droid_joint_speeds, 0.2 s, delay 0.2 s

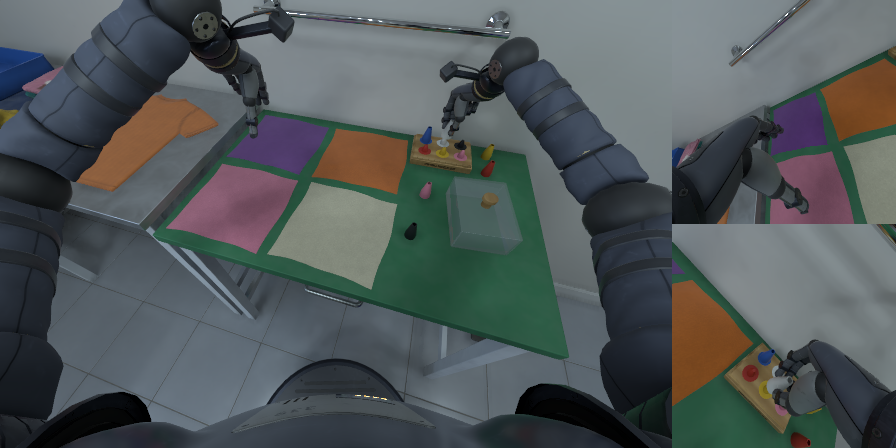R joints 72 38 -52 67 51 -74 24, 719 -314 883, -1 1 -100, 100 -6 -1, 15, tips 14 31 124, 24 61 125, 6 62 125, -10 43 56, -22 41 51. L joints 83 34 -58 99 55 -98 52, 600 146 994, 0 0 -100, -100 0 0, 96, tips 15 12 123, 21 -106 124, 4 -106 125, -13 -107 122, -28 -104 102. Torso joints 568. Base. Head -1 54. Camera 124 -1 1270, 59 -1 -81, -2 -100 0

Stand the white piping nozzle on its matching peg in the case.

[0.18, -0.28, -0.01, -0.72, -0.09, 0.19, -0.17, 0.99, 0.000, 0.000, 0.000, 0.000, 0.000, 0.000, 0.000, 0.000, 0.000, 0.000, 0.000, 0.000, 0.000, 0.000, 0.000, 0.00, 0.00, 0.00, -0.01, 0.00, 0.00, 0.00, 0.00, 0.000, 0.000, 0.000, 0.000, 0.000, 0.000, 0.000, 0.000, 0.000, 0.000, 0.000, 0.000, 0.000, 0.000, 0.000, 0.000, 0.000, 0.000, 0.00, 0.00, 0.00]
